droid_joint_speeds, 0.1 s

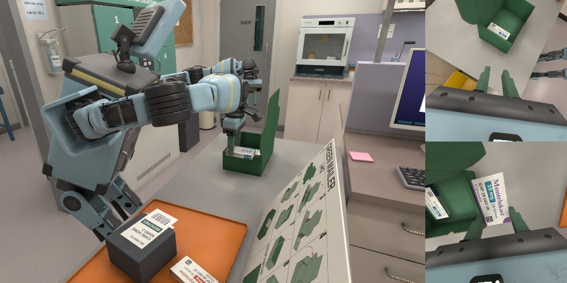R joints 134 32 -104 97 -74 84 -96, 508 -143 125, 0 0 -100, -36 -93 0, 53. L joints 117 45 -79 62 123 -89 -71, 609 280 180, 0 -63 -77, -100 2 -1, 26. Torso joints 428. Base. Camera 465 -965 506, -4 92 -40, 100 4 -1

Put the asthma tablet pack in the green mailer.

[-0.10, -0.76, 0.04, -0.78, 0.09, 0.00, -0.02, 0.61, 0.01, 0.01, 0.00, 0.01, 0.00, 0.00, 0.01, 0.76, -0.004, 0.000, 0.000, 0.00]
